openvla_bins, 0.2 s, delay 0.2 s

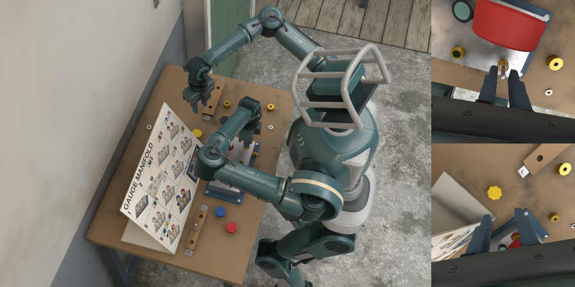R -57 -134 1993, 1 54 84, 72 -59 37, 34. L 114 -8 2007, 2 53 85, 22 -83 52, 17. Base. Camera 1784, -1 -53 -85

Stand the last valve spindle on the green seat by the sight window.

128 128 128 128 128 128 80 128 123 119 128 128 128 43 128 128 128
